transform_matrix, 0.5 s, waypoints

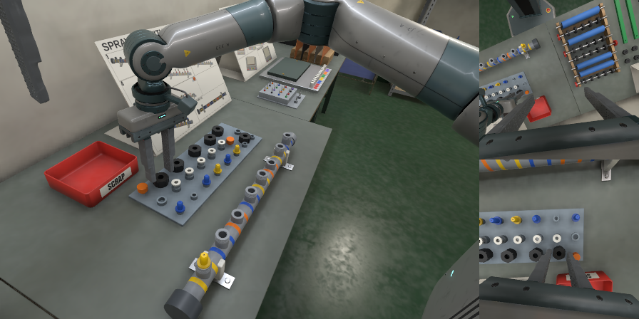R 651 -38 48, 0 0 -100, 0 100 0, 40. L 594 222 319, 0 0 -100, 0 100 0, 128. Base. Camera 243 244 470, 45 -65 -61, -77 -63 10
right matrix: -1.000 -0.002 -0.001 0.651 -0.002 1.000 0.001 -0.038 0.001 0.001 -1.000 0.048; gripper: 0.040
left matrix: -1.000 0.000 -0.002 0.594 0.000 1.000 0.000 0.222 0.002 0.000 -1.000 0.319; gripper: 0.128
base: 0.000 0.000 0.000

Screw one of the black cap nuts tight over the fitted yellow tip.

right matrix: -1.000 0.027 -0.002 0.652 0.027 1.000 0.000 -0.038 0.002 0.000 -1.000 0.032
left matrix: -1.000 0.000 -0.003 0.594 0.000 1.000 0.001 0.222 0.003 0.001 -1.000 0.319
